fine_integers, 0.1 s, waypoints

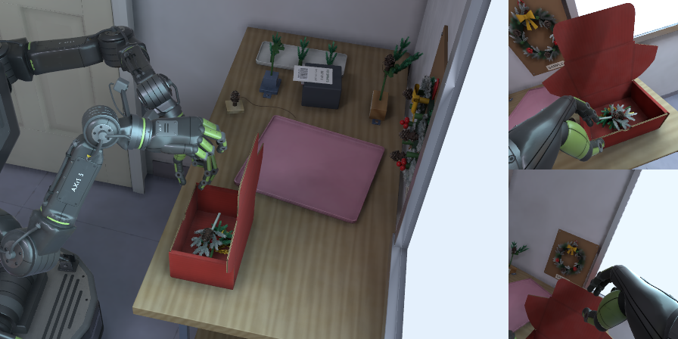R 644 -180 1160, 52 32 -79, 84 -3 54, 29, tips 15 25 124, 24 68 125, 6 69 125, -10 40 66, -22 39 59. L 593 -76 953, -3 -39 -92, -100 6 0, 29, tips 15 -25 124, 24 -69 126, 6 -69 126, -10 -40 66, -21 -39 60. Base. Camera 771 -1142 2051, -3 71 -70, 100 8 5
64432,-18019,115965,19300,20577,9257,2885,1502,2470,12418,2374,6822,12512,596,6889,12495,-974,4046,6591,-2162,3895,5940,59327,-7604,95331,19398,-20522,3859,2906,1518,-2473,12448,2376,-6868,12587,627,-6890,12582,-981,-3999,6604,-2140,-3871,5952,0,0,0

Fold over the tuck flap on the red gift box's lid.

71786,-17156,116369,19750,19923,10209,2888,1515,2498,12497,2381,6842,12515,590,6913,12503,-964,4039,6560,-2151,3892,5932,59280,-7598,95310,19480,-20516,3782,2906,1515,-2460,12447,2372,-6862,12589,629,-6870,12542,-990,-4010,6563,-2117,-3873,5962,5,-8,-2
